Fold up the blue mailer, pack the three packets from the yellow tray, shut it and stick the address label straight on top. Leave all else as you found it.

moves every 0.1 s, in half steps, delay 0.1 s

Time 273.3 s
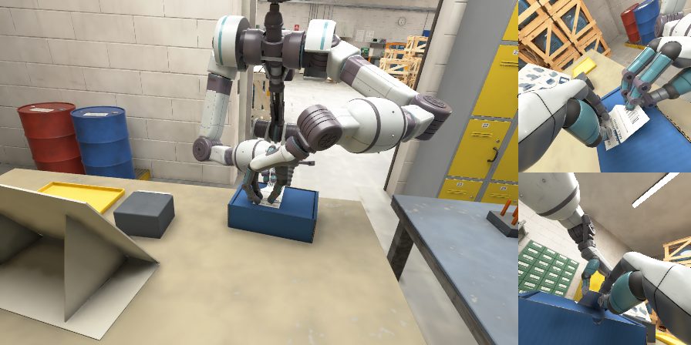C526 R515597437474540412469410469000t522550652i530565654m505563654e445625559 L511601417500600500597500478015t522459653i530424654m506423654e632549463

Ri500492497 Lt499506501i500496501m499497501
Rt501506498i499494498 Li500496501
R499500497t500502499i500498499
R499498497t499500500i500501500m500501500 Lt500505501i500496500
R497496496t500499500
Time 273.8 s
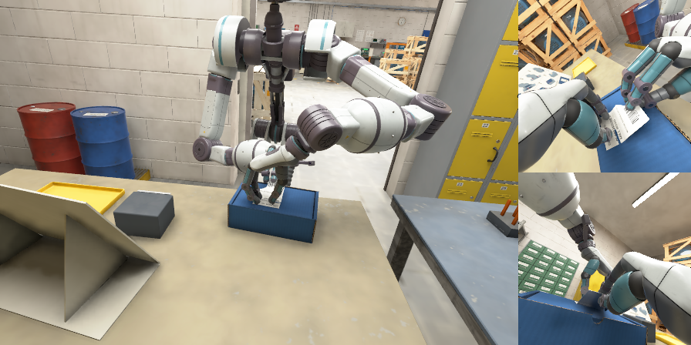C526 R515597437474540412469410469000t521549653i530565655m505563654e445625559 L511601417500600500597500478020t521462653i530422655m505422654e632549463

R497494494
R497494494 Li501500500
R497496496t500499500i500501500m500501500 Lt500499500i500502500m501500500
R497496496t499495500i500505500m500505500 Lt500495499i500504499m501502499
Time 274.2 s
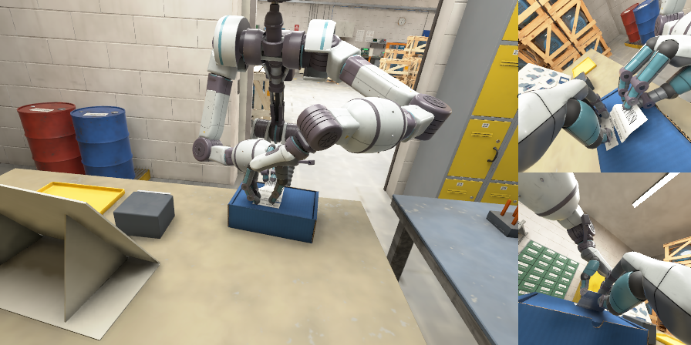C526 R514596436474540412469410469000t522548653i530566655m505565654e445625558 L511601417500600500597500478021t521462653i530420655m506422655e631549463

R497496496t499497500i500504500m500503500 Lt501492498i499506499m500503499
R497494496t499494500i500506500m500506500 Lt500501500i500501500m499500500
R497496496t500495500i500502500 Lt500502501m500498501
R497494496t500491500i500505500m500507500 Lt499504502
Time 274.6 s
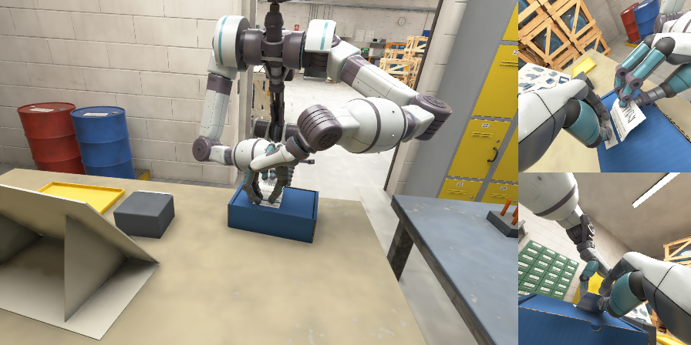C526 R514595435474540412469410469008t521543653i530572655m505571654e445624558 L511601416500600500597500478016t522459652i530423654m506423654e631549463

R497496496i500502500m500503500 Lt499504502i500498501
R498496495t500491500i500505500m500505500 Lt499504501
R498496495t500490500i499507500m500507500 Lt499505501
Rt500487500i499510500m500510501 Li500501500
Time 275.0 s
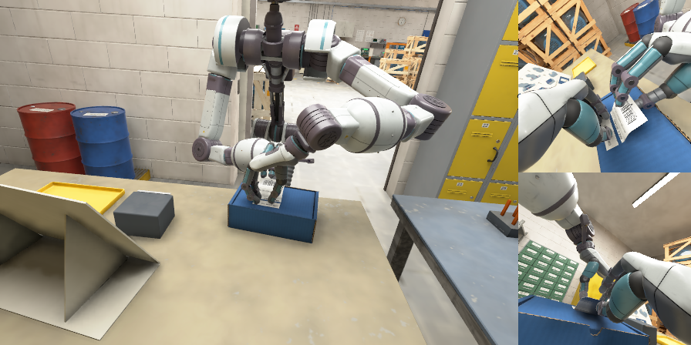C526 R513594435474540412469410469025t521532653i530577655m505577654e445624557 L511601417500600500597500478018t522460653i530422655m506422655e631549463

R501498503t501489500i500508500m500508501
R505496521t501492500e498500508 Lt499505501
R507492538t502496500e497502519 L503508499t499506501
R496486548t502500501e487502527 L504508509
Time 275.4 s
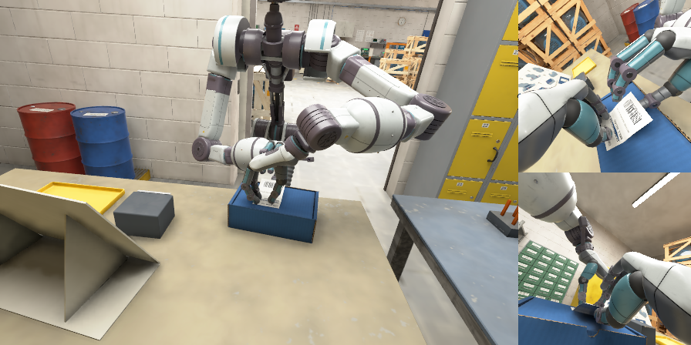C526 R514593438474540412469410469043t521521653i530585655m505585655e444624559 L511601417500600500597500478018t522461653i530422655m506422655e631548463

R477480546t500507501e475500532 L507508520
R449474543t500509501e454496534 L509508525
R428470540e436492538 L508508527
R413466537t500504500e424484538 L508508527t503503500
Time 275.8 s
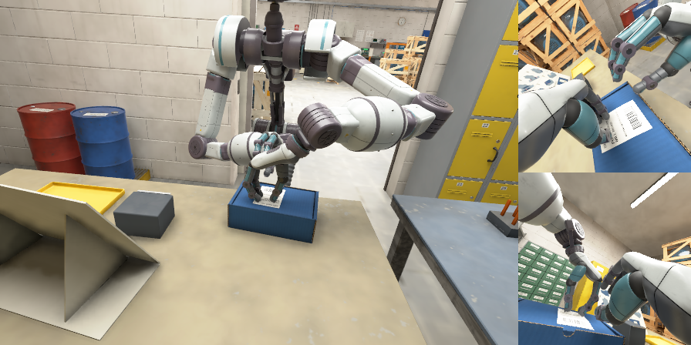C526 R505588448474540412469410468036t522529654i530585655m505585655e435624566 L512601421500600499597500478022t518464654i530422655m506422655e634548464

R405462535e417478539 L507508529t505503500
R401462534e412472540 L509508530t505501500
R406464533e416470540 L509508530t504500500
R440476522e449480527 L510508528t504499501
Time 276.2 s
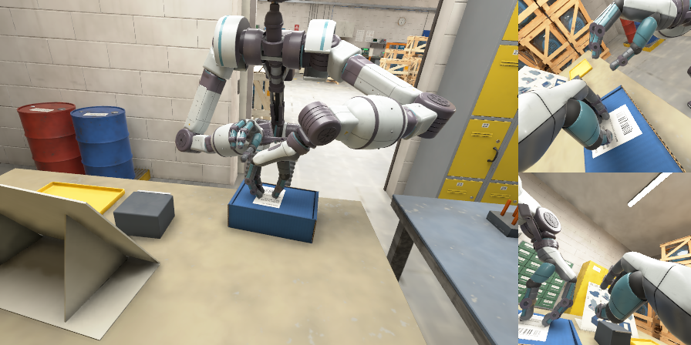C526 R485580455474540412469410468034t522530654i530585655m505585655e417618574 L513601426500600499597500478023t521465653i530423655m506422655e637548467

Re484492509 L508508527
L508508527t503498500i500499500
L508508527t503498500
L508508527
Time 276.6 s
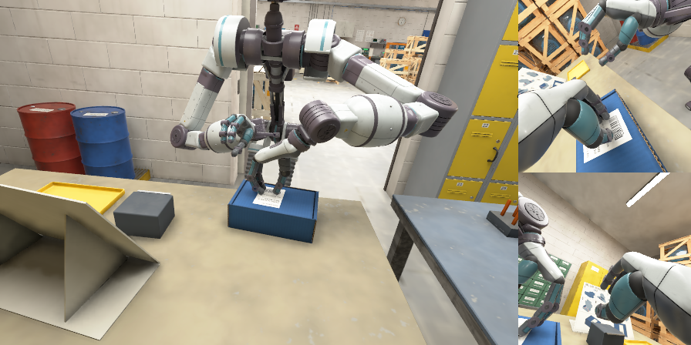C526 R483579456474540412469410468034t522530654i530585655m505585655e415617575 L515602432500600499597500478021t522463653i530422655m506422655e640547469

L508506527t502499500
L505506519
L502502508
L501478503t501500500
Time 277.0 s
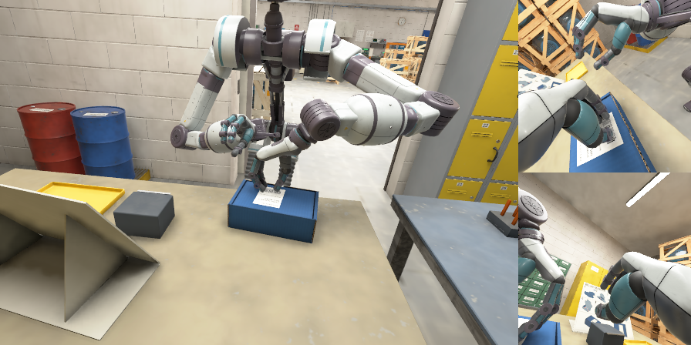C526 R482579456474540412469410469034t522530654i530585655m505585655e415617575 L515602435500600500597500478020t523462653i530422655m506422655e642547470

L502454501
L502458501t499500500
L500482500t498500500
hold
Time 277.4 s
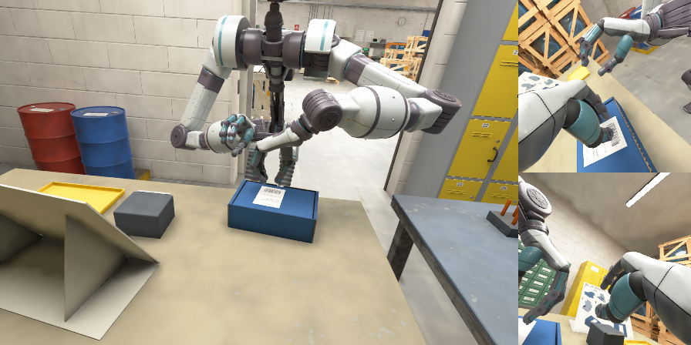C526 R482579456474540412469410469034t522530654i530585655m505585655e415617575 L515595436500600500597500478020t522462653i530422655m506422655e642545470

hold
L542488486500492500500t500502500i500499500m500499500
L584472476500484500500e565458543
L609462469500480500500t500505500i500496500m500495500e581446556
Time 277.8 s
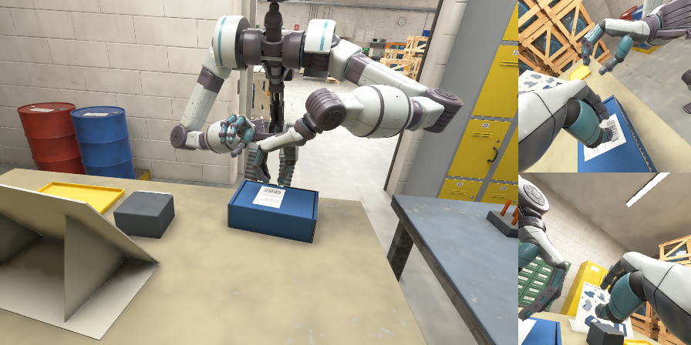C526 R482579455474540412469410469034t522530654i530585655m505585655e415617575 L523593433500600500599500483022t522463653i530421655m506421655e648541474

L608464470500480500500t500501500i500499500m500499500e575452559
L603468470500480500500t500503500i500496500m500496500e566454559
L602466469500480500500t500501500i500499500m500499500e559450558
L602464467500480500500t500504500i500496500m500496500
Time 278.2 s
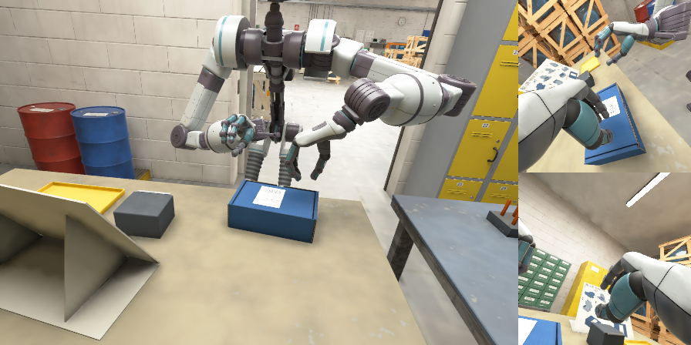C526 R482579455474540412469410469034t522530654i530585655m505585655e415617575 L545585427500600499600500497029t521466653i530418655m506417655e663531487

L604466468501480498500t500501500i500499500m500499500
L602468469501480498500t500504500i500496500m500496500
L593470472500482500500t500506500i500494500m500494500
L560482483t500507500i500493500m500493500
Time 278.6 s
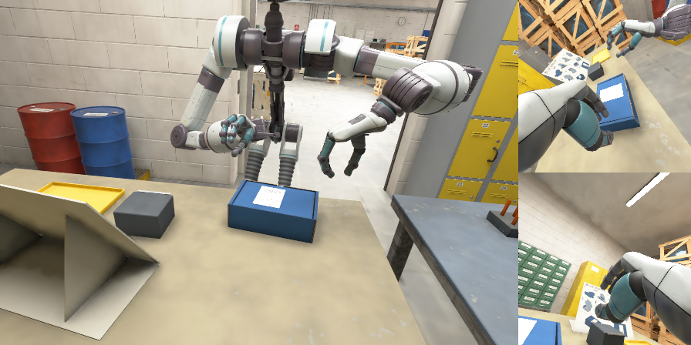C526 R483579456474540412469410469034t522530654i530585655m505585655e415617575 L566578421500600499599500511037t521470653i530413655m506413655e672522499

L522492494
L501500498501500498500
hold
hold
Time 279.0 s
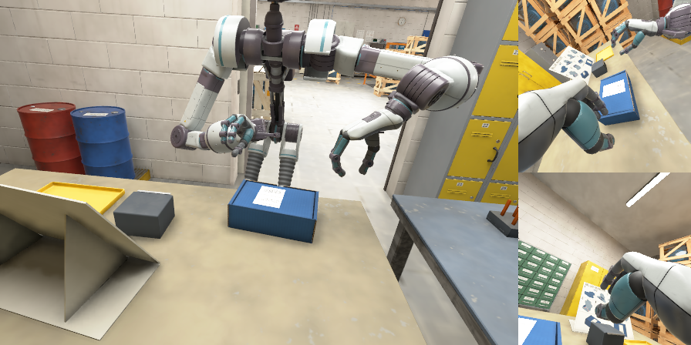C526 R482579455474540412469410469034t522530654i530585655m505585655e415617575 L569577420500600500599500512046t521475653i530409655m506408655e673521500

hold
hold
hold
hold
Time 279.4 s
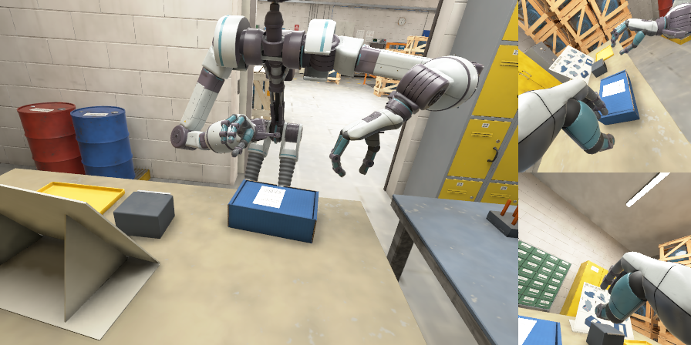C526 R483579456474540412469410469034t522530654i530585655m505585655e415617575 L569577421500600500599500512046t521475653i530409655m506408655e673521500

hold
hold
hold
hold
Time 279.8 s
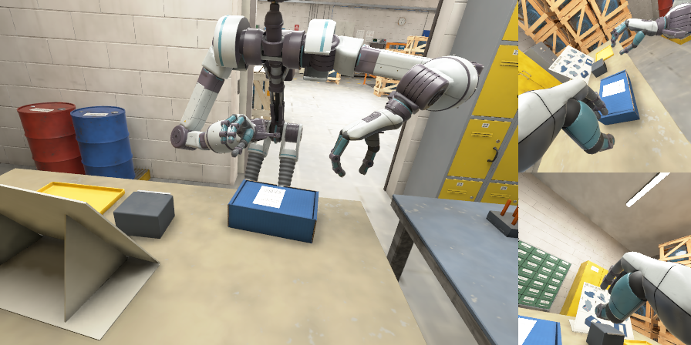C526 R482579456474540412469410469034t522530654i530585655m505585655e415617575 L569577421500600500599500512046t521475653i530409655m506408655e673521500

hold
hold
hold
hold
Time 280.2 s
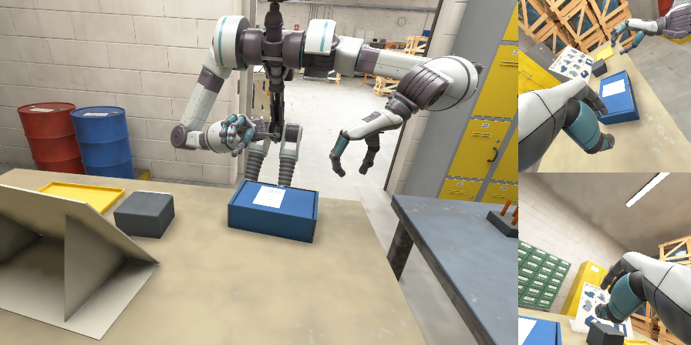C526 R482579456474540412469410469034t522530654i530585655m505585655e415617575 L569577421500600500599500512046t521475653i530409655m506408655e673521500

done
